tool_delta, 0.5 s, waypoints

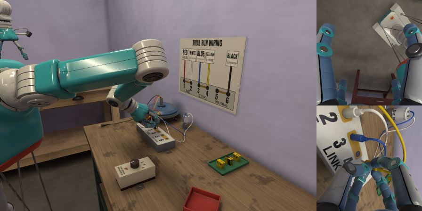R -19 353 778, 70 67 26, 67 -48 -56, 2, tips 0 -2 121, 13 0 121, 0 13 121, -6 0 123. L -692 71 920, 0 100 0, 99 0 -14, 126, tips 0 73 123, 73 0 123, 0 -73 123, -73 0 123. Base. Camera 443, 0 33 94, 100 1 0

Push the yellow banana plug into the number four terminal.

R497497505499500500498t500516488i477501485m500476484r527500479 L500500500 B500500500
